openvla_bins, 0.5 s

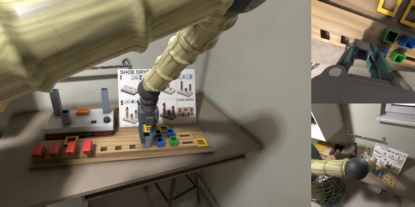R -38 143 828, -6 86 51, 98 -4 18, 31. Camera 633, 6 -86 -51

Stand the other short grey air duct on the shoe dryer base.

129 118 123 128 128 128 58
